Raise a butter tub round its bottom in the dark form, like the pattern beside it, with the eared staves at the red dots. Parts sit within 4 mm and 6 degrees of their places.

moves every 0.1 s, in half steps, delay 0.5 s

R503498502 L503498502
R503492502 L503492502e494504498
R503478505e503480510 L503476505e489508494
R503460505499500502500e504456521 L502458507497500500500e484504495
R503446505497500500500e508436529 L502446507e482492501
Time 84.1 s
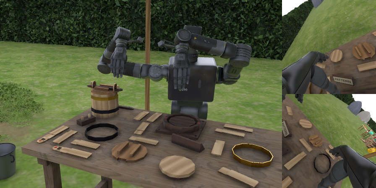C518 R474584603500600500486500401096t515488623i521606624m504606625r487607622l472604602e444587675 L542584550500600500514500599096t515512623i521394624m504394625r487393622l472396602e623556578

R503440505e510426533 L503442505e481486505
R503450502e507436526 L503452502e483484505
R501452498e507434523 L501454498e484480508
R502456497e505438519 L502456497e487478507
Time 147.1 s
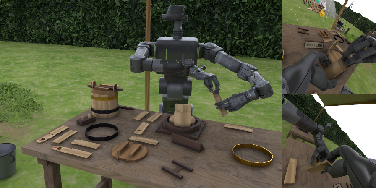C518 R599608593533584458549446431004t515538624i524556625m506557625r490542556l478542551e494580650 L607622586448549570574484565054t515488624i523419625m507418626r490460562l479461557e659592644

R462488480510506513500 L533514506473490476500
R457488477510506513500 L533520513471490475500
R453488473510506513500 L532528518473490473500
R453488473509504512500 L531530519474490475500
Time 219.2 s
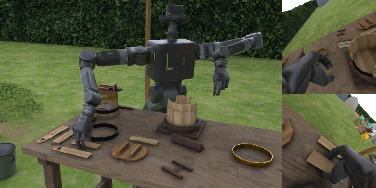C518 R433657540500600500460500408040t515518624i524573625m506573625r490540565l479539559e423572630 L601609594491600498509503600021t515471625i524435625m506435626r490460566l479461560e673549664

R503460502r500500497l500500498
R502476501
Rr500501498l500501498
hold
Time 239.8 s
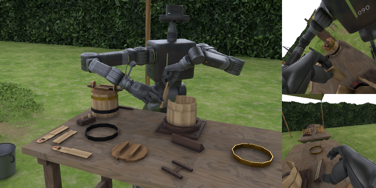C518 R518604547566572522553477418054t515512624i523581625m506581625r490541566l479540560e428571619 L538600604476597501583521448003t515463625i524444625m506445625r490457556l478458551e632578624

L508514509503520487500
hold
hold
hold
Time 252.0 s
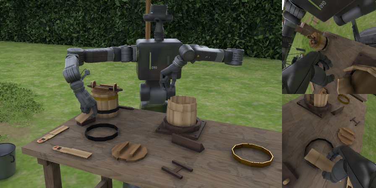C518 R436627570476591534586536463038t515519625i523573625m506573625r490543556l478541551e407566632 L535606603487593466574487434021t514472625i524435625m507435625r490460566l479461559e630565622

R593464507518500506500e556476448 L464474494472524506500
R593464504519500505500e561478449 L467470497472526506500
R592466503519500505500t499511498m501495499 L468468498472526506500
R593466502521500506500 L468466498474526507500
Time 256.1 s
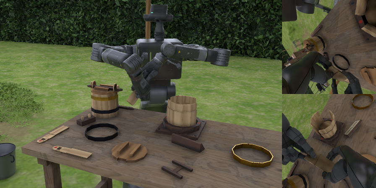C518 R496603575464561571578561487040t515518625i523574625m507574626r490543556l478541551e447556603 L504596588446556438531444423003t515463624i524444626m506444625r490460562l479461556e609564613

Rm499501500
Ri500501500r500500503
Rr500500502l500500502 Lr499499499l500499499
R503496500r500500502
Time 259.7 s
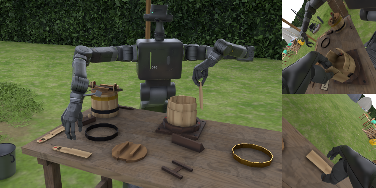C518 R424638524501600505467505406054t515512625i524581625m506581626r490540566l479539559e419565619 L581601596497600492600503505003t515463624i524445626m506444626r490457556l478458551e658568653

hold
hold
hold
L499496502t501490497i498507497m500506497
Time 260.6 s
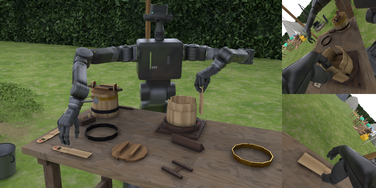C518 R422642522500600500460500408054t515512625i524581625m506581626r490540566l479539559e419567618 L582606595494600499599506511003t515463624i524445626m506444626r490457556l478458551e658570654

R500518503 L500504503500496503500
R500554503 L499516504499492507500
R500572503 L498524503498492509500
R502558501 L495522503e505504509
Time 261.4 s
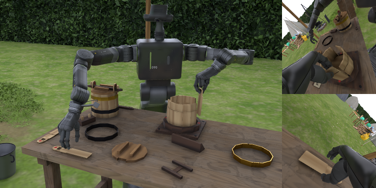C518 R421651522500600500460500408054t515512625i524581625m506581626r490540566l479539559e421571617 L581609595490599498598510515003t515463625i524445625m507444625r490457556l478458551e659572655

R502502504t500501500i500500499m500499500 L490516503
Rt500506498i500498499m500497498r500500499l500500499 L496518502
Rt501510498i499495499m500495498r500500497l500500497 L497516500498500499500
Rl501500497 L497512500500500497500
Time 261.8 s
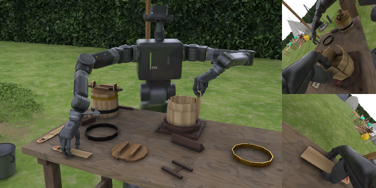C518 R421657522500600500460500408040t515518624i524573626m506573626r490540566l479539559e422575616 L578612595489599498598511516004t515463625i524445625m507444625r490457556l478458551e659572655

R500490503t501511499i499495500m500494499r500500497 L494506501499500494500
R500470503r500500497l501501498 L493504502501500493500
R502456501e493472505 L495502503501500493500
R500458503r500500497l500500498
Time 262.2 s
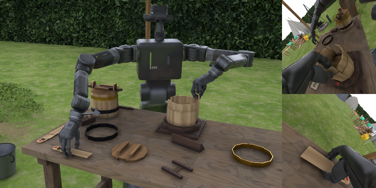C518 R421657522500600500460500408039t515519624i524573625m506573625r490540565l479539558e422575616 L577616595489599498598511516004t515463625i524445625m507444625r490457556l478458551e658574654

R502470504i500494498l500500498
Rr500501497l500500498
hold
Ri499495499r500501498l500501498
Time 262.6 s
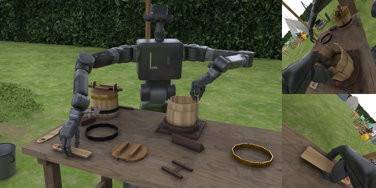C518 R421652522500600500460500408039t515519624i523573626m507573625r490540561l479540555e421572616 L576618595494600498599506516003t515463625i524445625m507444625r490457556l478458551e657573652

hold
R503496502501502498500 L500500503
R519488505511510493500t501511498r499501499l500501499 L500512503499500502500
R539480508521518489500 L500524503t501491497i499504499m499504498
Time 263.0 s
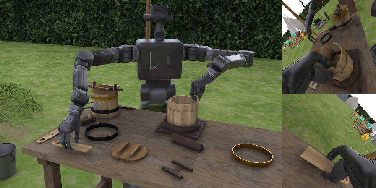C518 R422649522500600500460500408038t515519625i524572625m507572625r490540558l479540553e421570617 L576618595494600498599506516004t515463625i524445625m507444625r490457556l478458551e657573652

R560472511528522484500 L503524502499500502500t500497499i500501499m500501499
R569470516529524482500r500502499 L502514501t500501500i500499500m500499500
R576468519529524482500 L502506501t500501500i500499500m500499500
R582466521529522482500 Lt500502500i500498500m500498500
R590462522529522482500e550484468 Lt500502500i500497500m500498500
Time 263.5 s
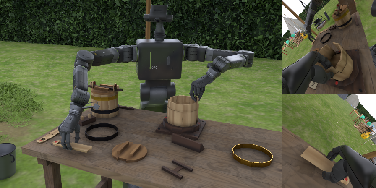C518 R423649523502600503457504410039t515519625i523572625m507572625r490541557l478541551e421570616 L576619595494600498599506516004t515463625i524445625m507444625r490457556l478458551e657574652

R594462523528522484500 L500494503t500505500i500494500m500495500r500501501l500501501
R597460525528522484500 L500470503t501506500i500493500m500494500r500500503l501503503
R599458527528522481500 L499444502499500502500m500495500r500501504l500501504
R599458527528522481500 L488426496488498506500r500501503l500501503
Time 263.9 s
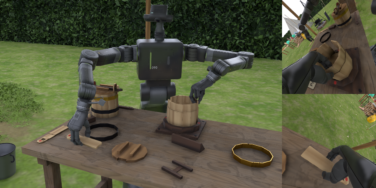C518 R439643527518596524444529423038t516519624i523572625m507572625r490543556l478542551e431568609 L576623595493600498599507516007t514465625i524443625m507443625r490457556l478458551e657575652

R600458528526522483500 L476420489478494508500r500503504l500500505e503474505
R601458526526520483500 L466418481473492509500r500502504e497472495
R601456526526520483500 L460416474473494509500r500502503l501500504e493470487
R599458527526522483500 L454422471474494507500r500500502
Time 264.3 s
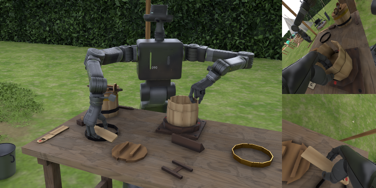C518 R456636531532588536438548438038t516519624i523572625m507572625r490543556l478542551e438565605 L576621595493600498599507516016t514469625i524438625m507438625r490457557l478460552e657575652

R599454527528522481500 L448420472472494506500r500500502
R595458528528522481500e550502485 L439428480470494502500
R597456528528522481500e549500490 L431432484469492501500
R593456527528524481500e545498492 L427442493468492498500
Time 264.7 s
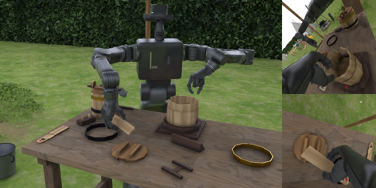C518 R478627537548575546437566459038t516519624i523572625m507572625r490543556l478542551e448564601 L572605592489598485597514518021t515472625i524435625m507435625r490460563l478461557e658569653

R587458525528524481500e539502495 L425454502467492497500
R580460525528524481500e527510498 L422470512467490494500
R577464525528524481500t500511498i500496500m499494498e520512498 L422486518468490492500
R570466522528524481500 L432498515469488491500
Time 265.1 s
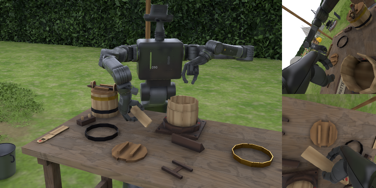C518 R499618543564558550442580483038t516519624i523572625m507572625r490543556l478542551e458564599 L561589585487593465596521518021t515472625i524435625m507435625r490460565l479461559e654564647

R562470521526524483500 L444508510469486491500
R554474519525524481500 L457514497470484489500
R545476517524522483500 L466514486473484489500
R527486511517514488500 L479508488483490492500
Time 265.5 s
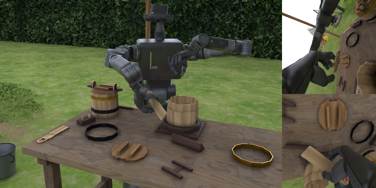C518 R519609548579539547452587509038t516519624i523572625m507572625r490543556l478542551e465564597 L546580584492583445596522519021t515472625i524435625m507435625r490460566l479461559e646556638

hold
hold
hold
hold
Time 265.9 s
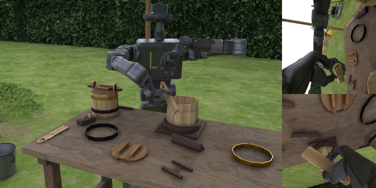C518 R534601552592518536469588536038t516519624i524573626m506572625r490543556l478542551e465567597 L534581584506567426595519525021t515472625i524435625m507435625r490460566l479461559e631554625

hold
hold
R498498503
hold
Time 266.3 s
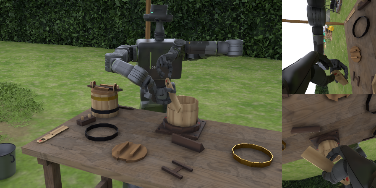C518 R536600552594512533474587542038t516519624i524573626m506572625r490543556l478542551e465568597 L532581582510564423595518527021t515472625i524435625m507435625r490460566l479461559e629554624

hold
hold
Rt499510498i500494499 L499512479501498498500
L499524459503494500500t500496500i500503500m500503500
L499526459503496500500t500494500i500505500m500505500
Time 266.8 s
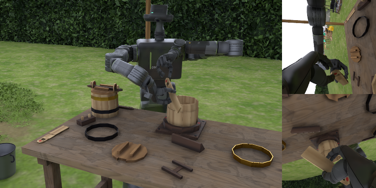C518 R536600552593512533474587542038t516519624i524573626m506572625r490543556l478542551e464568597 L532581582510564423595518527021t515472625i524435625m507435625r490460566l479461559e629554624

L501520473t500494500i500505500m500505500
L503512487t500494500i500505500m500505500
L502504497t500495500i500505500m500505500
Lt500495500i500505500m500505500
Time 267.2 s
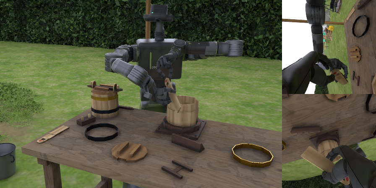C518 R536600552593512533474587542038t515519624i524572626m506572625r490543556l478542551e464568597 L532584578511564424594517529020t515471625i524436625m507436625r490460566l479461559e628556623

Lt500499500i500506500m500501500
Lt500495498i499502499m499502499
Lt501490496i499502498m499503498r500499499l500500499
Lt501486495i499503498m499505497r500500497l500500497
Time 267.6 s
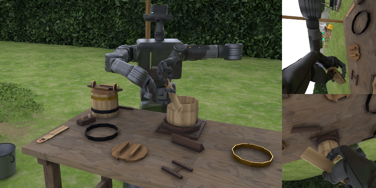C518 R536600552593512533474587542038t515519624i524572626m506572625r490543556l478542551e464568597 L533587574512565425594517529006t515464625i524442626m507442626r490460566l479461559e628558622

Rt500508499i499497499m500496499 Li499505498
Rt500503500i500499500m500499500 Lt501489496r500500497l501500497
Rt500499500i500501500m500501500 Lt501489497r500500497l501499498
Rt500499500i500501500m500501500 Lr500500497l501499498
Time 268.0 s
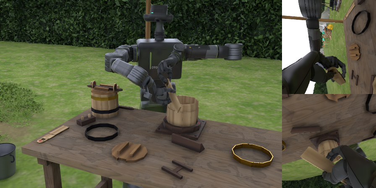C518 R536600552593512533474587542038t515519624i524572626m506572625r490543556l478542551e464568597 L532587574512565425594517529005t515464625i524444626m506444626r490460566l479461559e628558622

Rt500498500i500502500m500502500
Rt500498500i500502500m500502500 Lr500500497l500500498
Rt500495500i500507500m500506500r500499501l500499501
Rm500506500r500499502 Li499506498r500499498l500500498
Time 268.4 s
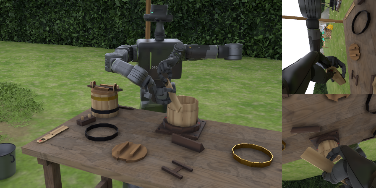C518 R536600552593512533474587542040t515518624i524573626m506573625r490543556l478542551e464568597 L532587574512565425594517529004t515462624i524443625m506443625r490460561l479460556e628558622

Rr500498506l500499504
Rr500499504l501498505
Rr500499506l501499506 Lr499499499l500499499
Rr500499505l500500503
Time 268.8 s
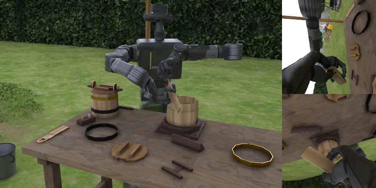C518 R536600552593512533474587542047t515515624i524577626m506577625r490543556l478541551e464568597 L532587574512565425594517529004t515462625i524443625m506443625r491460558l479460553e628558622

R496498502r500499504l500500503 L502498501500498500500
R478496496r500500502 L503498502499496502500r500499499l500499499
R457494489497498500500r500500501 L505498504498490506500
R446496491489490501500l501500501 L509498505496484512500
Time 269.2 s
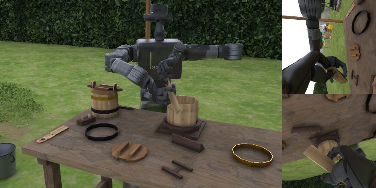C518 R536600552593512533474587542054t514512624i524581626m506581625r490541562l478539556e464568597 L532587574512565425594517529003t515462625i524444625m506443625r490459557l479459552e628558622

R447502499480478500500 L513498505493478515500e498516496
R448506505474472497500 L516498505495474516500e492514494
R449508506473470499500 L516498505495472516500
R444508507473470499500 L516498505495472516500
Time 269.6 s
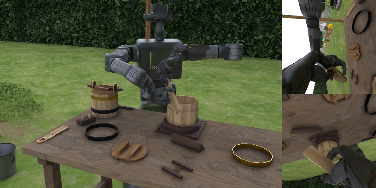C518 R533600551593512533474587541054t515512624i524581626m506581625r490540566l478539559e464568598 L533587574512565425593518531004t515462625i524444625m506443625r490458556l478458551e628558622

R441512510473470499500e471486505 L518498506493472515500
R437514512473470499500e460490509 L519496505493472515500
R436512513473470499500e456494511 L519496505496472515500
R436514513473470499500e455496513 L519496505496472515500
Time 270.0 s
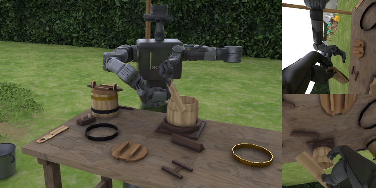C518 R522601551588517545470592524054t515512624i524581626m506581625r490540566l479539560e462567598 L536587574518564425585529545004t515462625i524444625m506443625r490458556l478458551e627561621

R433514514473472499500e449494516 L522496504496472515500
R432516515476472499500e451494520 L523496503496472515500
R429514516474470497500 L523494503498472516500
R428516517473470499500 L523494503499472514500
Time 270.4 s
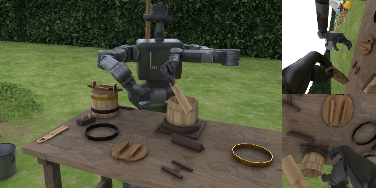C518 R507605553575528560468595496054t515512624i524581626m506581625r490540566l479539560e452565600 L540587575526564427568541561004t515462625i524444625m506443625r490458556l478458551e624566619

R425518518473470499500 L525496504499472514500
R428516517474470497500 L525496504499472514500
R425516518474470497500 L525496504499470514500
R425518518476472499500 L525496504499472514500e485492493
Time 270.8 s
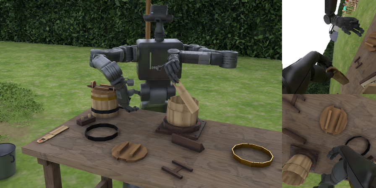C518 R492608556562538568473592472054t515512624i524581626m506581625r490540566l479539560e441564604 L545586576533565432550549571004t515462625i524444625m506443625r490458556l478458551e620568617

R425518518476470499500 L525496504502472514500e488428499
R424518519474470497500 L528496504502472514500e492388507
R424516519474470497500 L529492505500472516500
R424518519474470497500 L529496505502472517500e489418514
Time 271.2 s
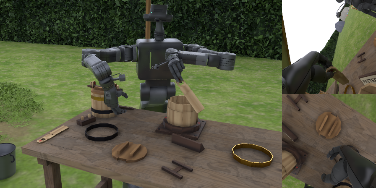C518 R476613559548551572483585450054t515512624i524581626m506581625r490540566l479539560e429565611 L550586576539569439529554579004t515462625i524444625m506443625r490458556l478458551e617571615

R426518516476470499500 L529500505502472517500t500489496i498506498m500505498r500499500e490422515
R425516518474470497500 L530496503502472517500e489434517
R425516518474470497500e463502547 L528498504504474518500e495460513
R425518518474470500500 L528498504504474518500e499468512
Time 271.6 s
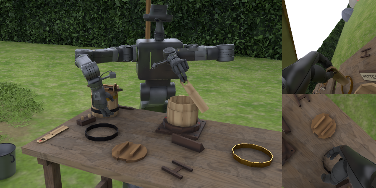C518 R459618562533563570497575434054t515512624i524581626m506581625r490540566l479539560e418566619 L555586577542574447507556583004t515462625i524444625m506443625r490458556l478458551e615555616

R428516514474470500500 L529498505504474518500e501474511
R431518517476470499500 L528498507504474518500e503480510
R429516516474470497500 L528500507504474518500e504486508
R432516515474470497500 L528502504504474518500e508492506
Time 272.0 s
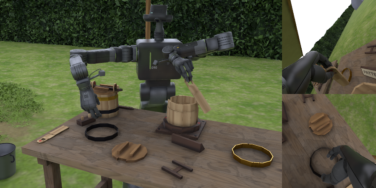C518 R444622564522573564512563423054t515512624i524581626m506581625r490540566l479539560e412568626 L560586578542579456486554583004t515462624i523443625m506443626r490457556l478458551e614544619

R432516515476470499500 L528502504502476520500e510488510
R435516515474468500500 L528502507502476520500e510484513
R438516515474468500500 L528502507502476520500e510478516
R439516513474470497500 L525502507503476522500e510480516
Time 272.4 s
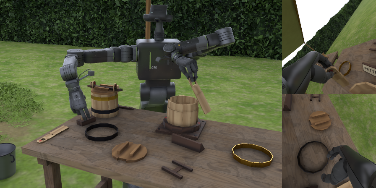C518 R426627567509585552533547418054t515512624i524581626m506581625r490540566l479539560e403569638 L566587579538586466461548579004t515462624i523443625m506443626r490457556l478458551e615538622

R442516513474470497500 L523502506501476521500e510480516
R445516512474470500500 L523504506501478521500e512482517
R447514512474470500500 L523504506501478521500e514480518
R449514513474470500500 L522504507500478523500e515480520
